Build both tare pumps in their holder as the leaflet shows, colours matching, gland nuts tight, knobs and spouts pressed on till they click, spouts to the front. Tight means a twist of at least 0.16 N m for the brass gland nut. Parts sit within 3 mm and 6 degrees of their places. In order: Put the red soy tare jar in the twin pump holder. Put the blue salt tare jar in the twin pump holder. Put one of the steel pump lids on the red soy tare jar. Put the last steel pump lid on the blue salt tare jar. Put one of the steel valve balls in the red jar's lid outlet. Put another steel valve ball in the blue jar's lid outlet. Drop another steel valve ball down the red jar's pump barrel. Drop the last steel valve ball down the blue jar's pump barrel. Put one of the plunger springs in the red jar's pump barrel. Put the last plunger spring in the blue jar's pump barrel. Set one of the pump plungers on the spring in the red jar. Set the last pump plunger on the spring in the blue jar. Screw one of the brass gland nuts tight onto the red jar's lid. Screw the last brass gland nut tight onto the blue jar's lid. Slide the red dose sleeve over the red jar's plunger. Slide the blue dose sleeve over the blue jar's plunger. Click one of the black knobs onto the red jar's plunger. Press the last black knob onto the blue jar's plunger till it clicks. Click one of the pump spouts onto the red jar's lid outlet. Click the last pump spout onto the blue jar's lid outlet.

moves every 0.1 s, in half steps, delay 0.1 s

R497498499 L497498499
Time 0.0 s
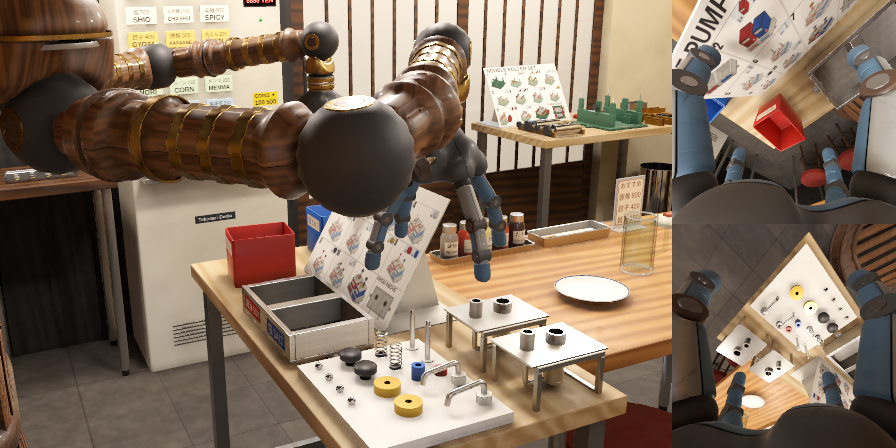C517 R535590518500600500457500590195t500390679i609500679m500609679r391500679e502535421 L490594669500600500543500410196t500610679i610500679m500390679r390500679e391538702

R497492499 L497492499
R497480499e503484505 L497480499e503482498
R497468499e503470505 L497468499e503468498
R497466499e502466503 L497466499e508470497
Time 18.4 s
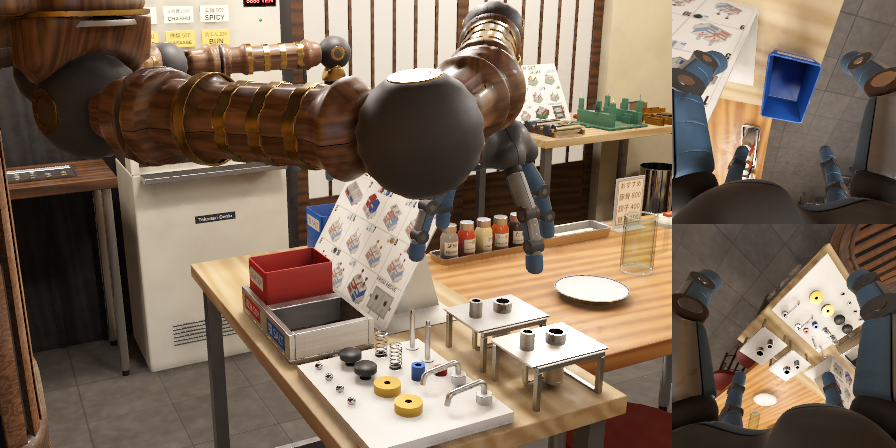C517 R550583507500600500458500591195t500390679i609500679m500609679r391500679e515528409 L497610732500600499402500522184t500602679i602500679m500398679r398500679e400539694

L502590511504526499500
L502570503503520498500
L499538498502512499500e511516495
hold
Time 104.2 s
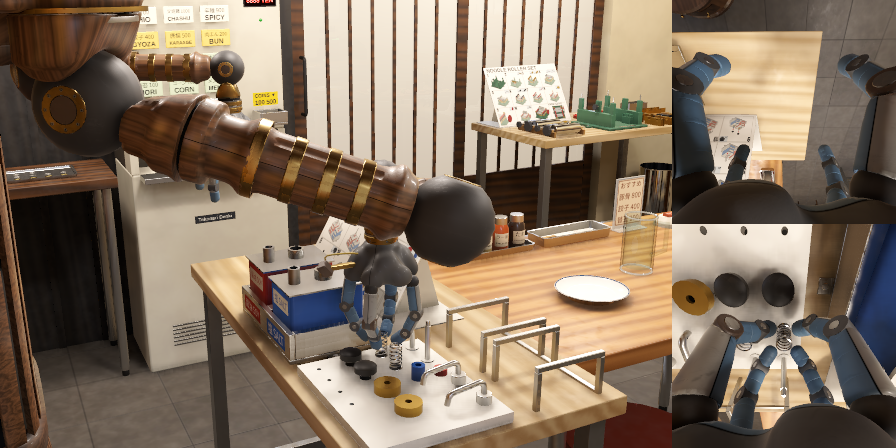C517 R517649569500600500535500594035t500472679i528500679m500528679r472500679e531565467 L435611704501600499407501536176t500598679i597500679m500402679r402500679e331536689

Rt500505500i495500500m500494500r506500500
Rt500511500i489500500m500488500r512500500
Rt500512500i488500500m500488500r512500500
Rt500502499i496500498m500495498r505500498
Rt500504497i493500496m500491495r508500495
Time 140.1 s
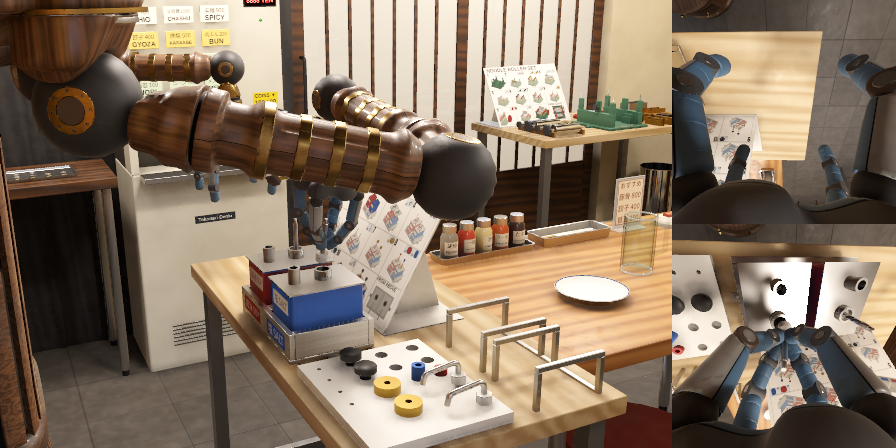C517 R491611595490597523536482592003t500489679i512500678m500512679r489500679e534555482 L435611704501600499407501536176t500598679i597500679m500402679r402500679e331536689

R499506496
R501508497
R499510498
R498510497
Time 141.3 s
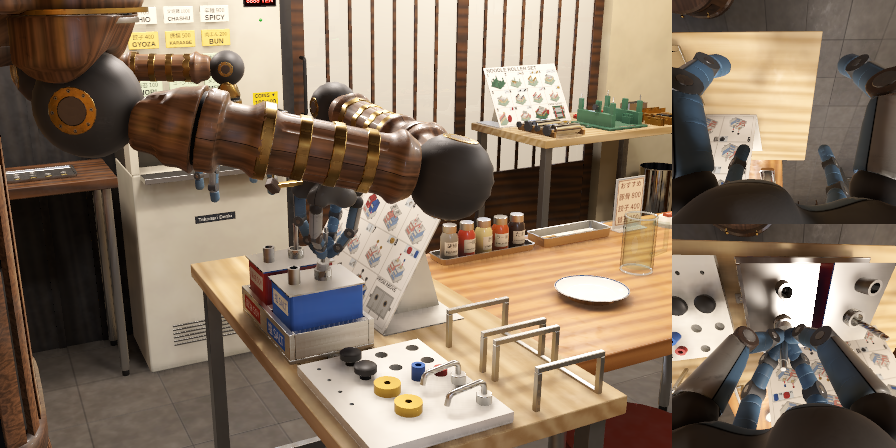C517 R491615595493599515535488593003t500489679i512500678m500512679r489500679e534553489 L435611704501600499407501536176t500598679i597500679m500402679r402500679e331536689

R494502509480500492500
R495502506484500491500e495470557
R495504503489500495500
R498504501495500496500
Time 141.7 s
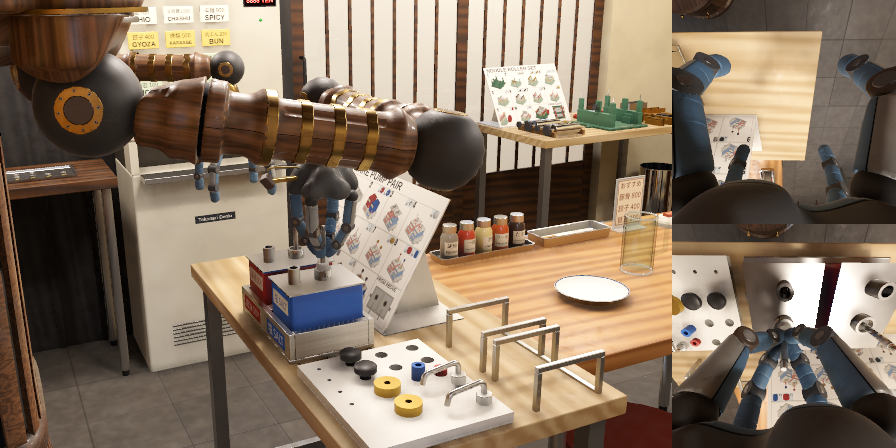C517 R491616597499600502535499594003t500489679i512500678m500512679r489500679e533548500 L435611704501600499407501536176t500598679i597500679m500402679r402500679e331536689

R499508498
R498510497500500500500
R499510498
R499508498
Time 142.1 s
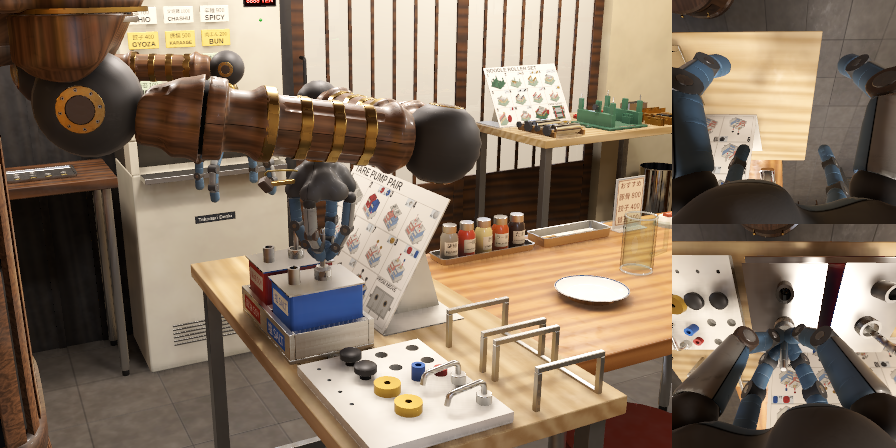C517 R491618597500600500535500594003t500489679i512500678m500512679r489500679e532549501 L435611704501600499407501536176t500598679i597500679m500402679r402500679e331536689

R498510497
R498510497
R499510498
R499508498t500509495i487500493m500486492r514500492
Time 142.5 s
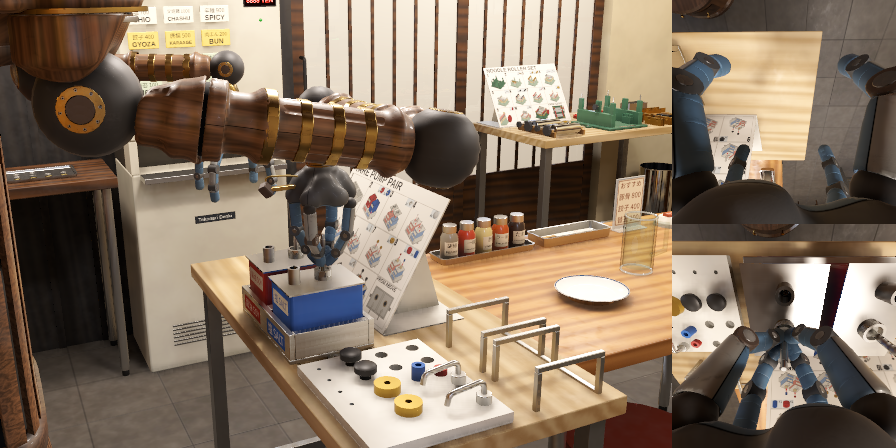C517 R491621597500600500535500594003t500489679i512500678m500512679r489500679e532550501 L435611704501600499407501536176t500598679i597500679m500402679r402500679e331536689

Rt500502499i498500499m500497499r503500499
Rt500499500i501500500m500501500r499500500
Rt500499500i501500500m500501500r499500500
Rt500498499i501500499m500502499r498500499
Rt500498499i502500499m500502499r498500499
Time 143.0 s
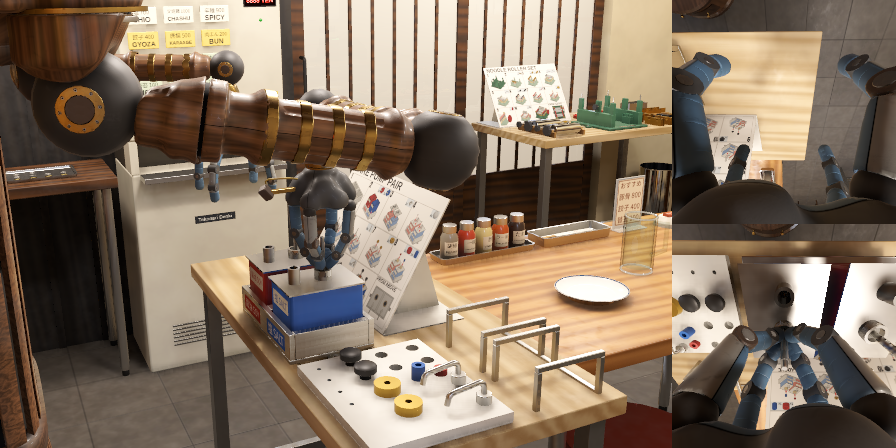C517 R490621597500600500535500594008t500487680i514500679m500514680r487500680e532551501 L435611704501600499407501536176t500598679i597500679m500402679r402500679e331536689

Rt500492499i508500499m500507499r492500499
Rt500493500i508500500
Ri505500501
Ri501500501
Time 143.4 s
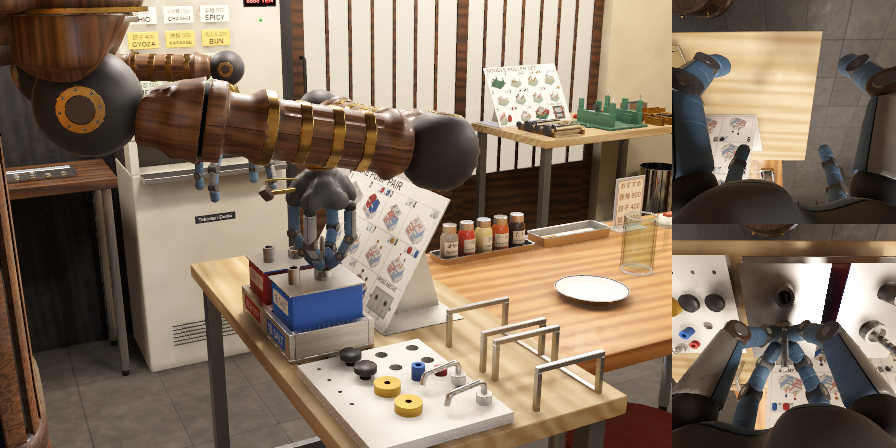C517 R491622597500600500535500594020t500479679i521500678m500520678r480500678e532551501 L435611704501600499407501536176t500598679i597500679m500402679r402500679e331536689

hold
hold
R499468498r501500500
R499434498t500497500i503500500m500503500r497500500
R499414496t500491500i509500500m500509500r491500500e506450508
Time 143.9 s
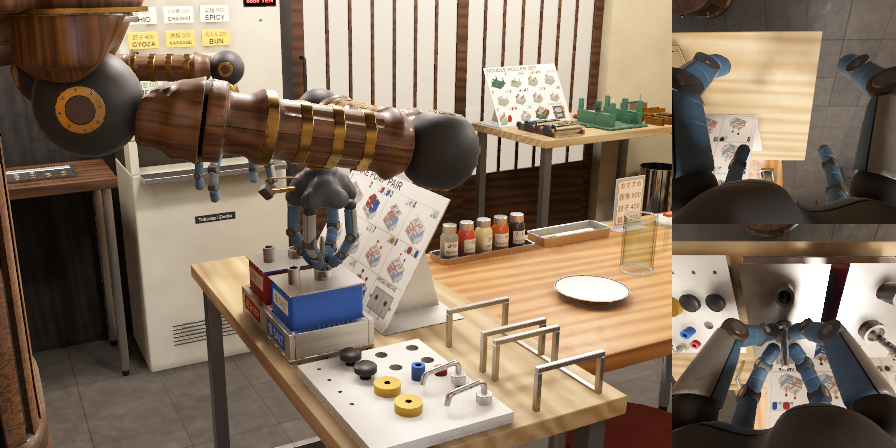C517 R491617597500600500535500594023t500479679i521500679m500521679r479500679e532548501 L435611704501600499407501536176t500598679i597500679m500402679r402500679e331536689

R502412492t500486500i514500500m500514500r486500500e507448503
R510432472t500486500i515500500m500515500r485500500e508464483
R518466449e510486457
R531504428e513506426
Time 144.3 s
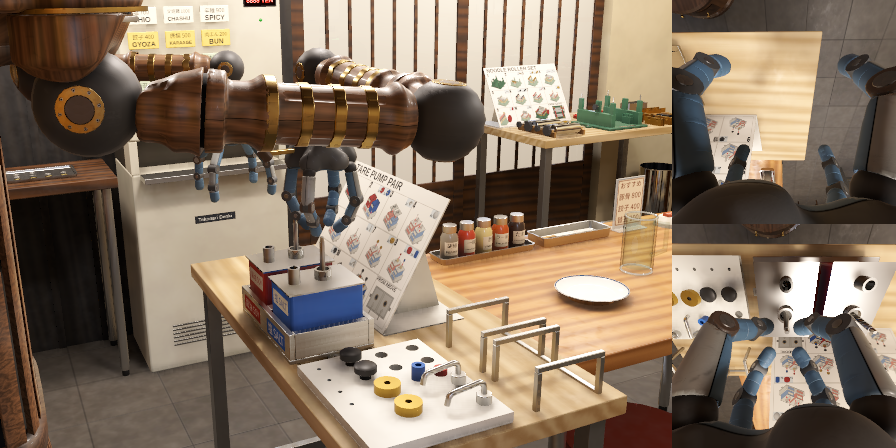C517 R492601593500600500535499594052t500464679i535500678m500535678r465500678e535539496 L435611704501600499407502536176t500598679i597500679m500402679r402500679e331536689

R537532415e508522415
R537546412e505528407
R535552416
R532556418
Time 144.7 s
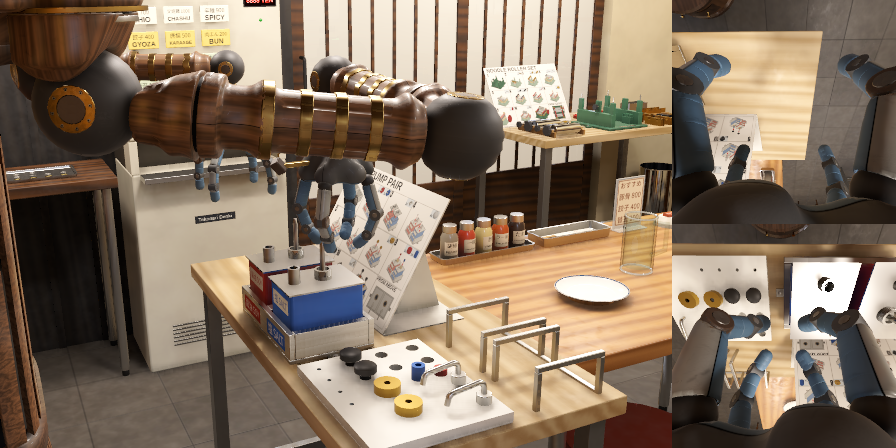C517 R500608576500600501535499594057t500461679i538500679m500539678r461500679e536545475 L435611703501600499407501536176t500598679i597500679m500402679r402500679e331536689

R531556421
R531560421e486526415
R532564423
R532564423
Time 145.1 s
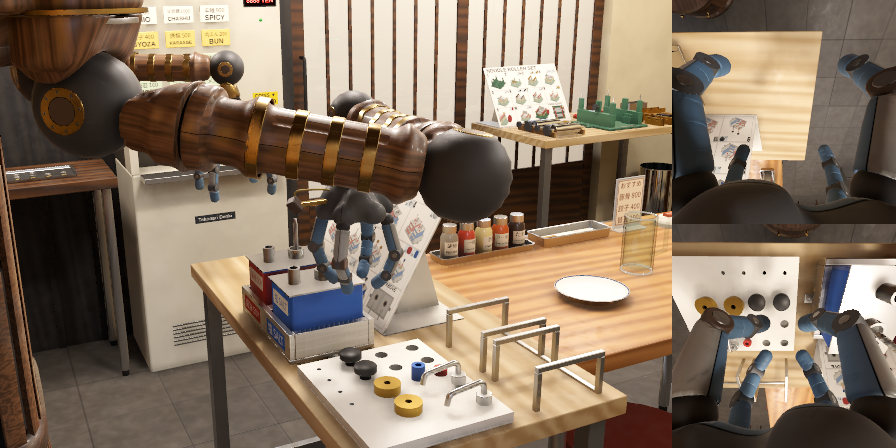C517 R507622559500600500535500594058t500461679i538500679m500539678r461500679e533552455 L435611704501600499407502536176t500598679i597500679m500402679r402500679e331536689

R530564424
R530566427e472524427
R528566430e472518434
R522558444e476516451
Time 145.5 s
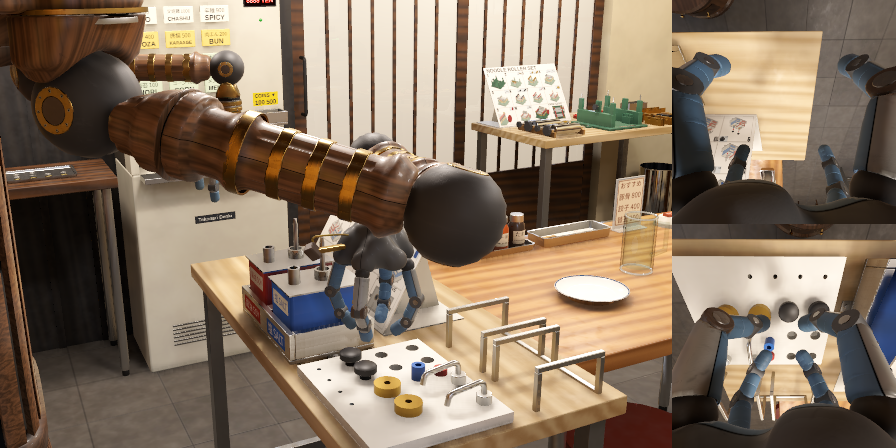C517 R514637543500600500535500594058t500461679i538500679m500539678r461500679e526558438 L435611704501600499407502536176t500598679i597500679m500402679r402500679e331536689

R516546460
R510526479
R502508492
hold
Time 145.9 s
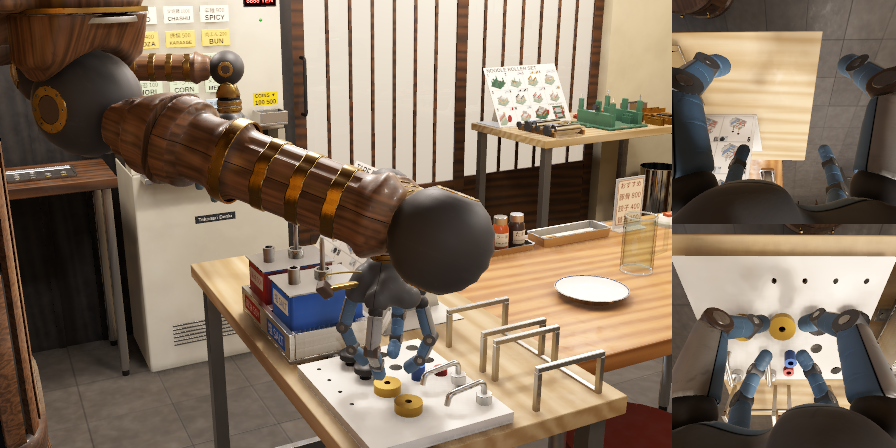C517 R518645536500600500535500594058t500461679i538500679m500539678r461500679e524560433 L435611704501600499407501536176t500598679i597500679m500402679r402500679e331536689

hold
R499524496
R499546496
R499546496
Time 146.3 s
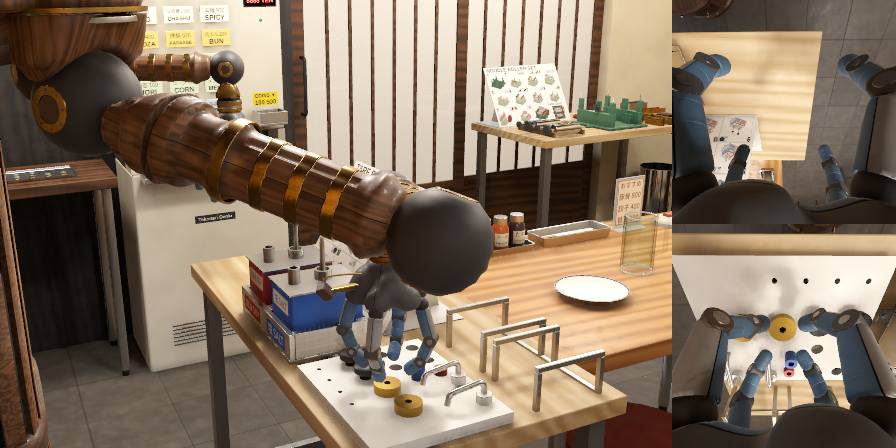C517 R517649536500600500535500594058t500461679i538500679m500539678r461500679e523563433 L435611704501600499407501536176t500598679i597500679m500402679r402500679e331536689

R501530497
R499514498
hold
hold
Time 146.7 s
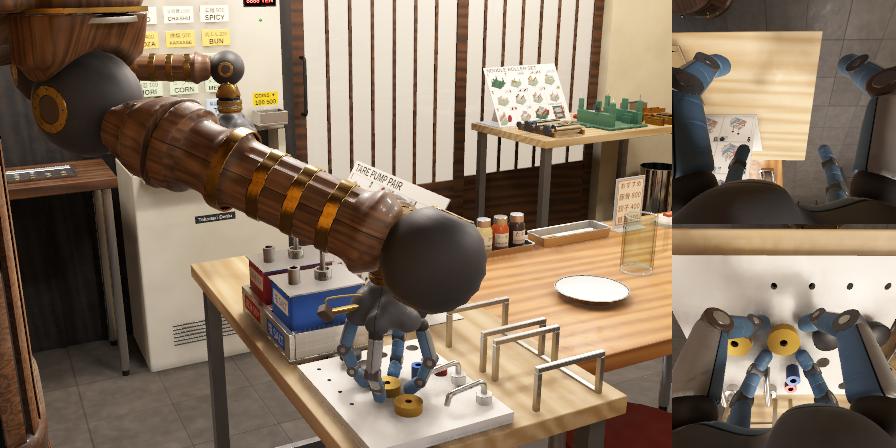C517 R517655536500600500535500594058t500461679i538500679m500539678r461500679e522565433 L435611704501600499407501536176t500598679i597500679m500402679r402500679e331536689

Rt500505500i495500500m500495500r505500500
Rt500511500i490500500m500490500r510500500
Rt500511500i489500500m500489500r511500500
Rt500502499i497500499m500497499r503500499
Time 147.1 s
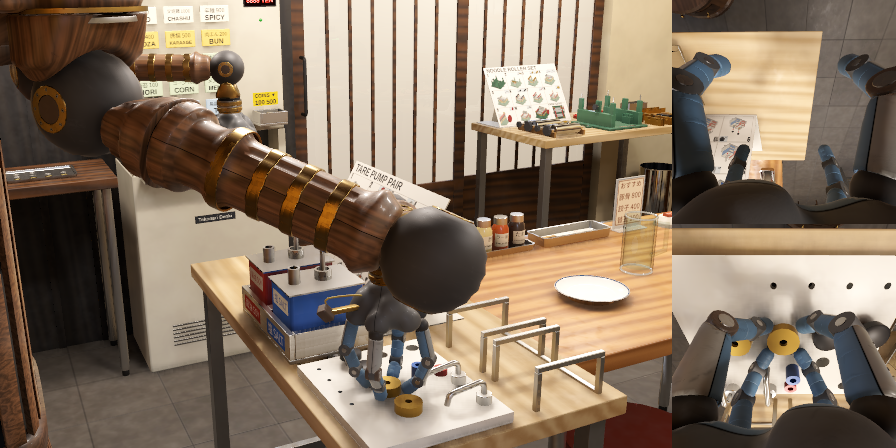C517 R518655536500600500535500594042t500470679i531500679m500532679r468500679e522565433 L435611704501600499407501536176t500598679i597500679m500402679r402500679e331536689

R498500497t500503497i494500496m500493496r507500496
Rt500508495i488500493m500487493r513500493
Rt500510495i486500493m500486493r514500493
Ri486500494m500486494r514500494
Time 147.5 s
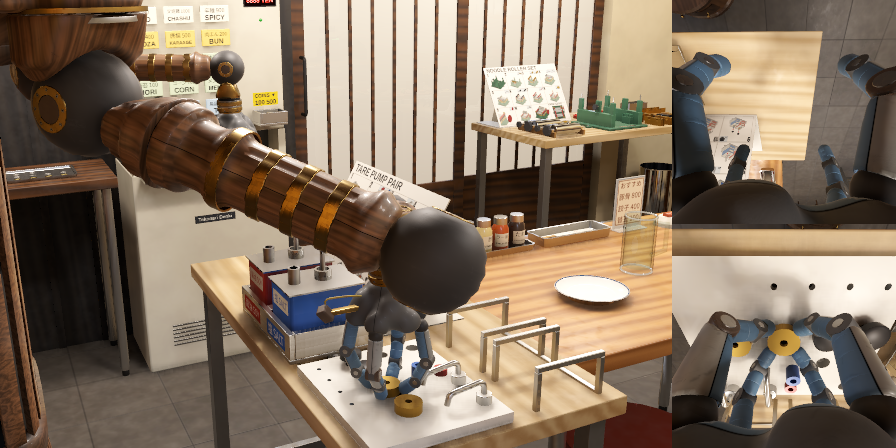C517 R517655535500600500535500594039t500471677i529500677m500530677r470500677e522565433 L435611704501600499407501536176t500598679i597500679m500402679r402500679e331536689

Rr514500494
hold
R501482497t500509496
R501458497e510474500
R497432502e514464503
R495410511503500501500e515458504
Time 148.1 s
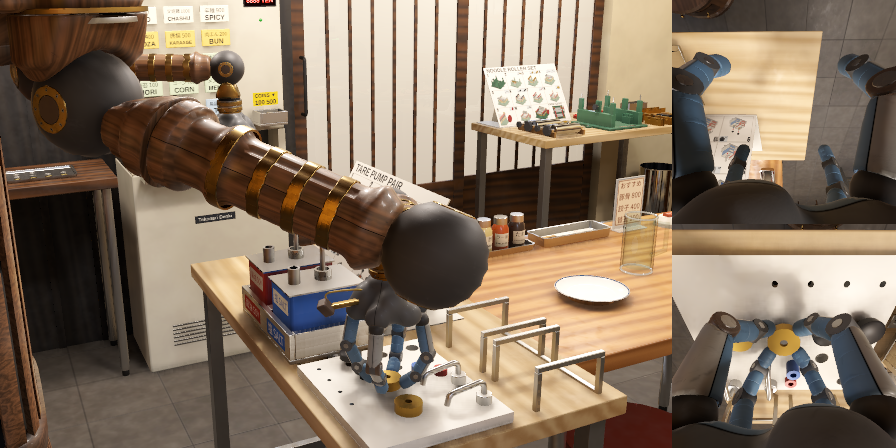C517 R517649535500600500535500594039t500471677i529500677m500530677r470500677e523561433 L435611704501600499407501536176t500598679i597500679m500402679r402500679e331536689

R490402524504500502500e518458516
R484406540504500502500e524464535
R478414556504500502500e527472554
R474422566504500502500e529472565
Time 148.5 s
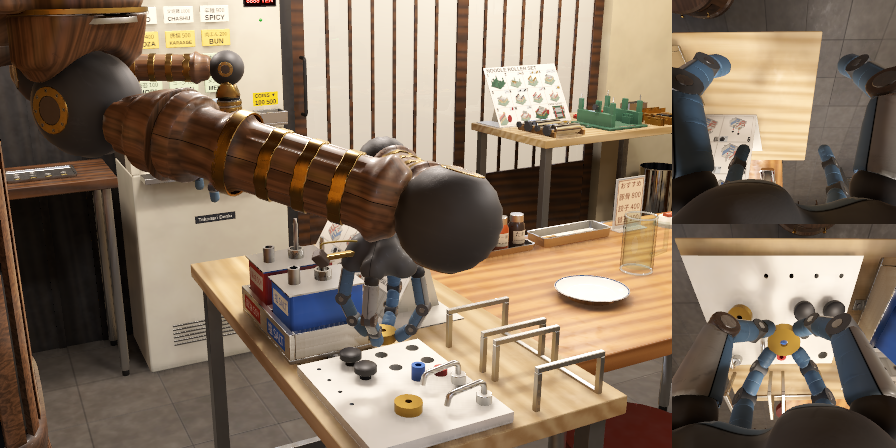C517 R515628543499600503535497594039t500471677i529500677m500530677r470500677e528552439 L435611704501600499407501536176t500598679i597500679m500402679r402500679e331536689

R472430572505500504500e527476576
R469436579505500504500e526478581
R468442582505500504500
R467448583507498503500
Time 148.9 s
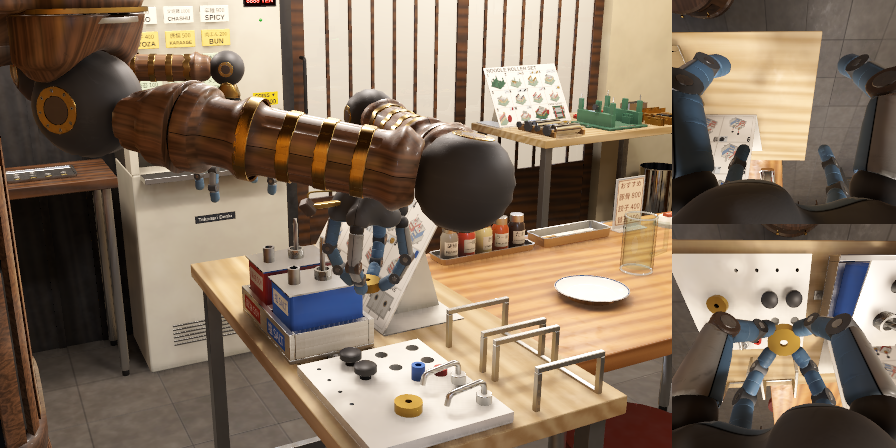C517 R509613560497600506535495593039t500471677i529500677m500530677r470500677e534547456 L435611704501600499407501536176t500598679i597500679m500402679r402500679e331536689

R466454586
R464460590506500501500e510484597
R464464592507500503500e505486596
R464468592507500503500e501486594
